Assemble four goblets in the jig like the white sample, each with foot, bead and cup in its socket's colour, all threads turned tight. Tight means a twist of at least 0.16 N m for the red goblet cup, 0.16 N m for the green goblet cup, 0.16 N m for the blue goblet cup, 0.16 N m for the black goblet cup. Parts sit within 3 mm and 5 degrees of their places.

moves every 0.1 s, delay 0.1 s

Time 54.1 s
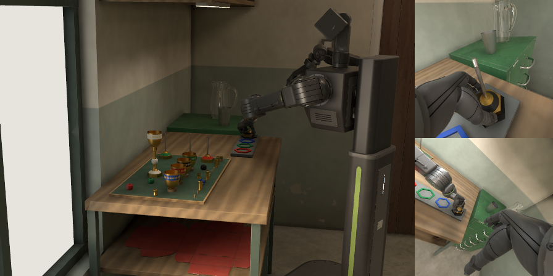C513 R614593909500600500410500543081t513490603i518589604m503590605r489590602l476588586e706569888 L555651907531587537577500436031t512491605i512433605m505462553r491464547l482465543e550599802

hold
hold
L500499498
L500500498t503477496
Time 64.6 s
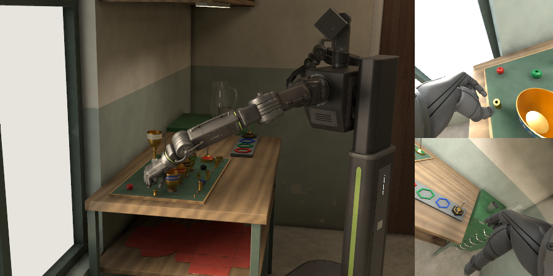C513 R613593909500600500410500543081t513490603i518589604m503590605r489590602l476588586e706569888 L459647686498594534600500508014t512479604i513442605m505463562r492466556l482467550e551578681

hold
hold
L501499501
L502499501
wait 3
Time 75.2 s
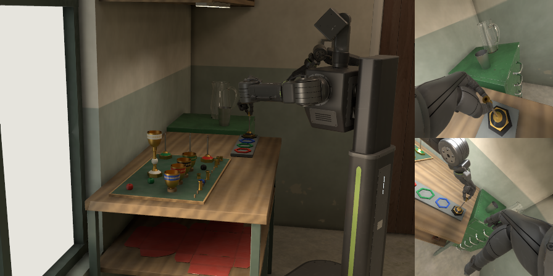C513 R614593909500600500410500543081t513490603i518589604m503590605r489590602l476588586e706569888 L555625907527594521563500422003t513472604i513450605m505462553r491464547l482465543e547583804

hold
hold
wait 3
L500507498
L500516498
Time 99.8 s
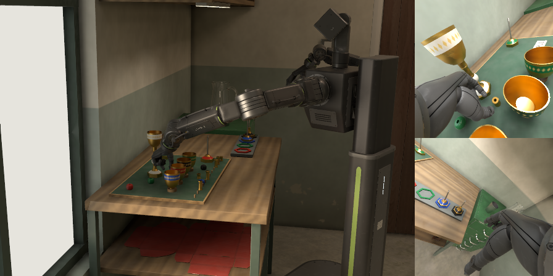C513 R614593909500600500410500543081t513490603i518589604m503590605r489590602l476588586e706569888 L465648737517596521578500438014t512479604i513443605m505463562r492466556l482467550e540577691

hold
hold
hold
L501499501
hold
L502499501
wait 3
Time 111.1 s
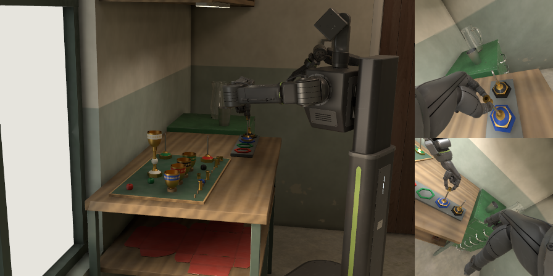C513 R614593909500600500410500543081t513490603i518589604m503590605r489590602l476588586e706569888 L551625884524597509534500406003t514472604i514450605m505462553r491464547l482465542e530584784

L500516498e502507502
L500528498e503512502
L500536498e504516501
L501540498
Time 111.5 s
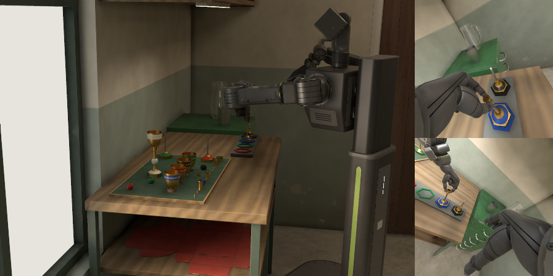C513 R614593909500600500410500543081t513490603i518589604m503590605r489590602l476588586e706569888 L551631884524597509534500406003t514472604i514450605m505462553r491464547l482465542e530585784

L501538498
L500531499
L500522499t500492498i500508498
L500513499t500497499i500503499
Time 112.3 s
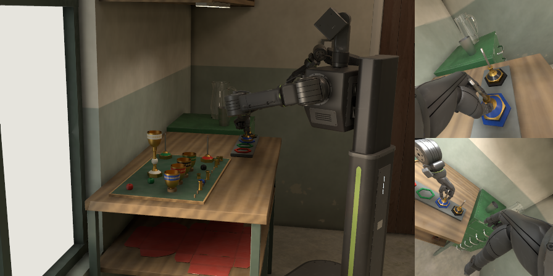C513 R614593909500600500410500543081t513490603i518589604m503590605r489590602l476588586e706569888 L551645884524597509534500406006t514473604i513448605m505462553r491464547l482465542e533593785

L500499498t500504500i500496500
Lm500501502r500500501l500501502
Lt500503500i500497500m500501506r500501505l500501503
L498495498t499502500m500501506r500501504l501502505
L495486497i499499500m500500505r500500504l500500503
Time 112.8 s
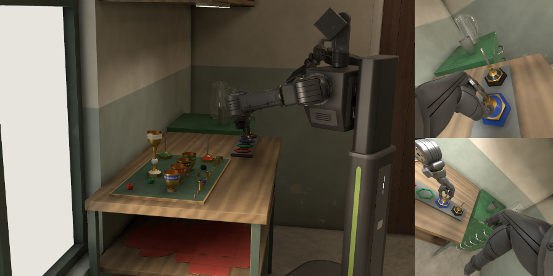C513 R614593909500600500410500543081t513490603i518589604m503590605r489590602l476588586e706569888 L551645884524597509534500406012t513478604i513444605m505463555r491465548l481466544e533594784

L489478492m500500502r500501504l500500501
L483471485m500500502r500501504l500500501
L476472473500497500500t500506500i500494500m500500502e482484475
L472477459500493500500l501500501e478486463
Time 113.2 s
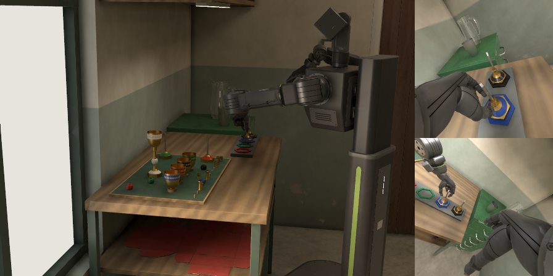C513 R614593909500600500410500543081t513490603i518589604m503590605r489590602l476588586e706569888 L548640883524597509534500406013t513479604i513443605m506464560r491466554l481467547e530591782

L468482447500488500500t500505500i500495500m500500502l501500501e476488450
L465486439499484501500l500500501e478491444
L464487435499482501500l500500501e481491438
L465488432499481501500l500500501e485490437
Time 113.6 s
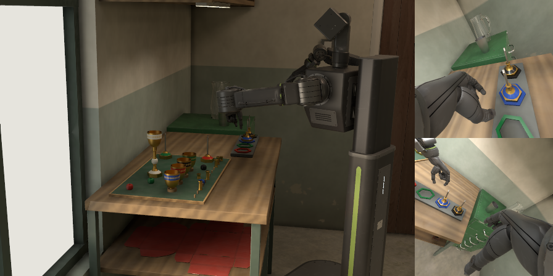C513 R614593909500600500410500543081t513490603i518589604m503590605r489590602l476588586e706569888 L540634871523597511542501409021t513484604i513437605m506464562r491466555l482467548e523587768

L466488431499481501500e490492437
L468488430498481501500e494490436
L469488430498481500500l501500501
L471488429498480500500
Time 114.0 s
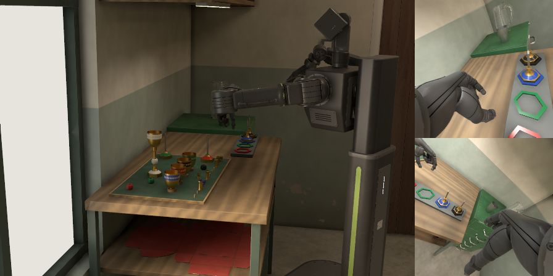C513 R614593909500600500410500543081t513490603i518589604m503590605r489590602l476588586e706569888 L527630848518597516562501421022t513485604i513437605m506464563r491466555l482467549e519584748

L472488429498480500500
L474488428498480501500
L475488428498481501500
L477488427498481501500
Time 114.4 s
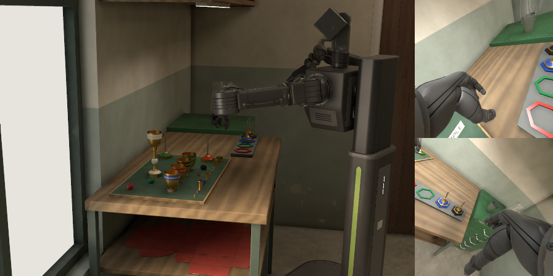C513 R614593909500600500410500543081t513490603i518589604m503590605r489590602l476588586e706569888 L518626826514597518577500436022t513485604i513437605m506464563r491466555l482467550e520581727

L478490427498481500500
L480492426498480500500
L482498426498480500500
L483506426498480500500
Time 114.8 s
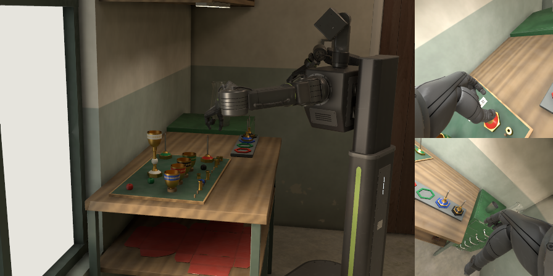C513 R614593909500600500410500543081t513490603i518589604m503590605r489590602l476588586e706569888 L510622804510598519589500454022t513485604i513437605m506464563r491466555l482467550e527578708

L485512426498481500500
L486516426498481500500
L488517426498481500500
L490517426498480500500e543488462
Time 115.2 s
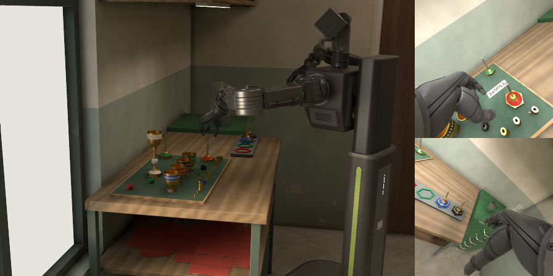C513 R614593909500600500410500543081t513490603i518589604m503590605r489590602l476588586e706569888 L505625781505598519596500473022t513485604i513437605m506464563r491466555l482467550e539575691

L492517426498480500500e543489468
L493517426498481501500e544490471
L495517426498481500500e544489474
L496517426498481500500e542488478
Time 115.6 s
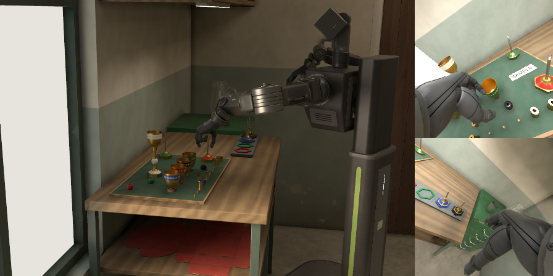C513 R614593909500600500410500543081t513490603i518589604m503590605r489590602l476588586e706569888 L501631757501598518600500495022t513485604i513437605m506464563r491466555l482467550e553571679

L497519427498481500500e539490482
L499522429498482500500
L500526435498485500500
L501527444499490500500
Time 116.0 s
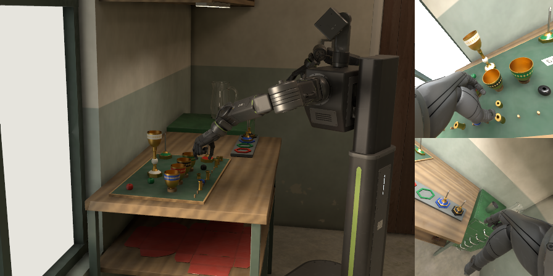C513 R614593909500600500410500543081t513490603i518589604m503590605r489590602l476588586e706569888 L499637734498599517599500515022t513485604i513437605m506464563r491466555l482467550e566567673

L501526455499494500500
L501522465
L501515476
L501508487
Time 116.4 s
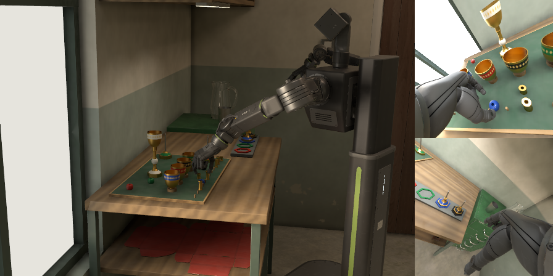C513 R614593909500600500410500543081t513490603i518589604m503590605r489590602l476588586e706569888 L499645718496599516597500524022t513485604i513437605m506464563r491466555l482467550e572566671

hold
L501500498
hold
hold
hold
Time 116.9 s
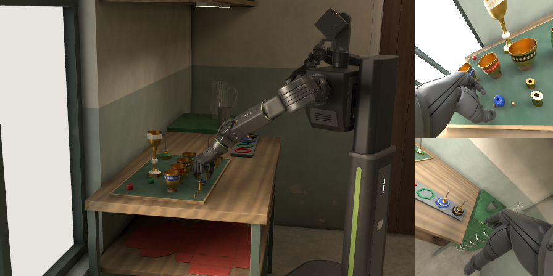C513 R614593909500600500410500543081t513490603i518589604m503590605r489590602l476588586e706569888 L499647715496599515597500524022t513485604i513437605m506464563r491466555l482467550e573566671

hold
L501500501
hold
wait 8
L499505506
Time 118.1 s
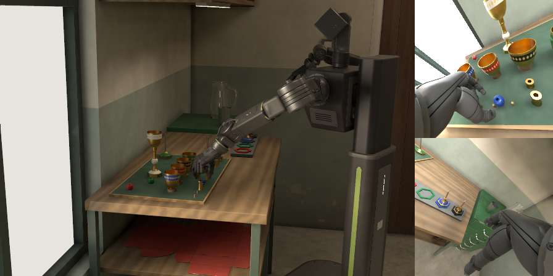C513 R614593909500600500410500543081t513490603i518589604m503590605r489590602l476588586e706569888 L499647715496599515597500524022t513485604i513437605m506464563r491466555l482467550e573566671

L497511512
L497516514
L498516511t500498500i500502500
L499513506t500495500i500504500m500500499
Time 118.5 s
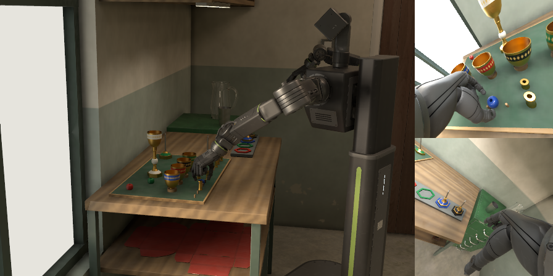C513 R614593909500600500410500543081t513490603i518589604m503590605r489590602l476588586e706569888 L499651718496599515597500524022t513485604i513437605m506464563r491466555l482467550e570568672

L500509503t500499500i500502500
Lt500495499i500504499
L501502500t500501500i500499500
Lm500500501
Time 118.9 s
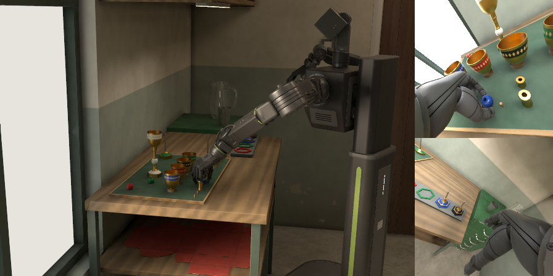C513 R614593909500600500410500543081t513490603i518589604m503590605r489590602l476588586e706569888 L498654720496599515597500524016t513481604i513441605m506464562r491466555l482467550e567569673

Lt500499501i500501501
Lt500496500i500504500
Lt500495500i500505500
Lt500495500i500505500
Lt500496500i500505500
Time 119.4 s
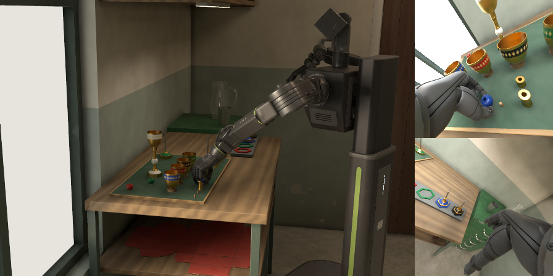C513 R614593909500600500410500543081t513490603i518589604m503590605r489590602l476588586e706569888 L498654720496599515597500524013t513479604i513442605m506464563r491466555l482467550e567569673

Lt500498499i500502499
Lt500493498i501507498m500500498r500500499l500500499
Lt501487496i502513496m500500497r500500497l500500498
Lt501485496i502514496
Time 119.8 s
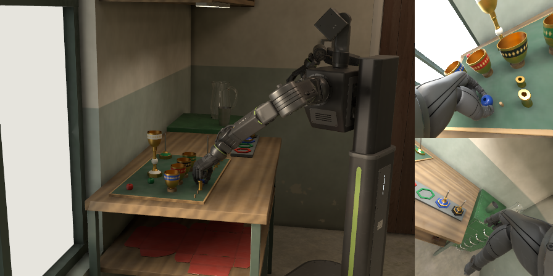C513 R614593909500600500410500543081t513490603i518589604m503590605r489590602l476588586e706569888 L498654720496599515597500524011t513477604i513444605m506464562r491466555l482467549e567569673

Li502514496m500500497l501500498
Lm500500497r500500498l501500498
Lr500500498
Lm500500497r500500498l500500498
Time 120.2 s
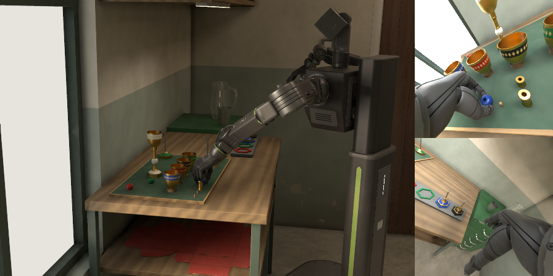C513 R614593909500600500410500543081t513490603i518589604m503590605r489590602l476588586e706569888 L498654720496599515597500524010t513476604i513445605m506464557r491466551l482467547e567569673

hold
Lm500500497r500500498l500500498
L500495500
L500486500
L499474506m500499499r500499499l500499499
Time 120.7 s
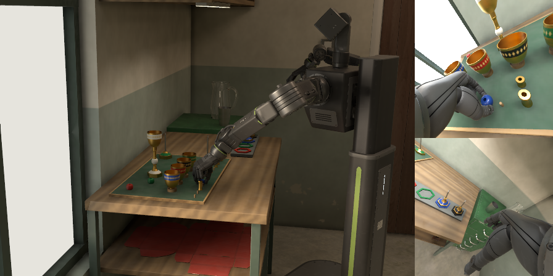C513 R614593909500600500410500543081t513490603i518589604m503590605r489590602l476588586e706569888 L498654720496599515597500524010t513476604i513445605m506464554r492467549l482467544e567569673

L496463517500501500500
L493457531500504500500
L490456545500508500500e485504506
L488460555500512500500m500499499r500499499l500499499
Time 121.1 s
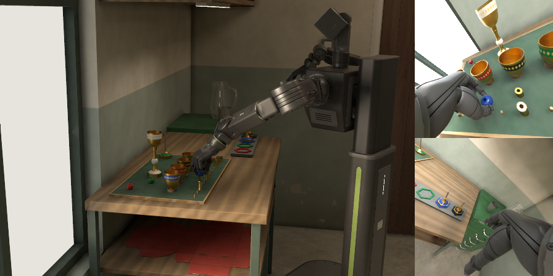C513 R614593909500600500410500543081t513490603i518589604m503590605r489590602l476588586e706569888 L497646722496599515597500524010t512476604i513445605m506463553r492466548l482466544e567567673

L488466563500515500500
L489473568501516500500
L491479571501517500500
L493484573501518500500r500499499
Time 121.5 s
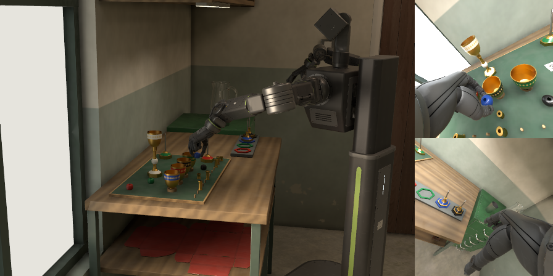C513 R614593909500600500410500543081t513490603i518589604m503590605r489590602l476588586e706569888 L493633742499599515600500509011t512476604i513445605m506462552r492465548l481465543e558570677

L495486574500518500500
L498487574500518501500
L501487574501518501500
L504487574501518501500
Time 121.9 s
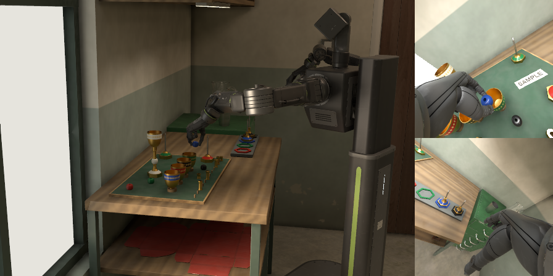C513 R614593909500600500410500543081t513490603i518589604m503590605r489590602l476588586e706569888 L491628766502599515599499490011t513476604i513445605m506462552r492464547l481465543e543574687

L507487574501519500500
L510487574500519500500e464506551
L513488573501518500500e468504552
L516490573501518501500e471502555
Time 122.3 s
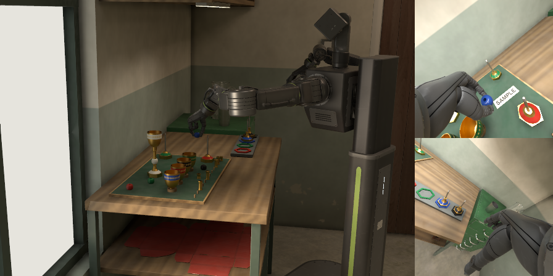C513 R614593909500600500410500543081t513490603i518589604m503590605r489590602l476588586e706569888 L492625787505599515596500473011t513476604i513445605m506462552r492464547l481465543e531577702

L520493572501518501500
L523496571501518501500
L526497570500518500500
L529498569501518500500
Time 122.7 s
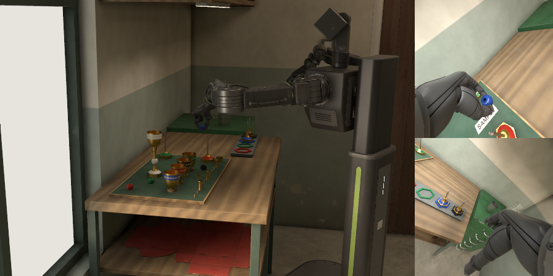C513 R614593909500600500410500543081t513490603i518589604m503590605r489590602l476588586e706569888 L499622813508599513588500452011t513476604i513445605m506462552r492464547l481465543e522578719

L532498568501519500500
L535499567501519500500e493501559
L538498565501519500500
L540498563501518501500
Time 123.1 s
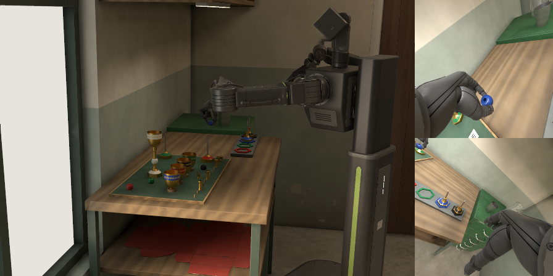C513 R614593909500600500410500543081t513490603i518589604m503590605r489590602l476588586e706569888 L508622835511599511576499435011t512476604i513445605m506462552r492464547l481465543e519580738

L543498562501518501500
L545498560501518500500
L547499558501518500500
L549499556501518500500e515501557
